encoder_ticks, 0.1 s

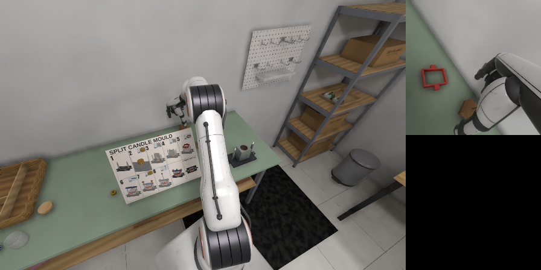R joints 26 44 75 26 43 -75, 768 -228 164, -1 -3 -100, 97 22 -2, 87, tips 22 -7 176, 21 140 178, 9 62 106, -14 57 94, -31 56 85. Torso joints 573. Base. Head -36 45. Camera 4 123 842, 57 -42 -70, -59 -81 1
2341,2552,2900,2341,2535,1191,87,22,-7,176,21,140,178,9,62,106,-14,57,94,-31,56,85,573,0,0,2048,1637,2561

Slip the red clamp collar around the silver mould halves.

2327,2642,2806,2367,2677,948,87,21,-7,177,22,140,178,8,62,106,-14,57,93,-30,55,85,573,0,0,2048,1638,2560
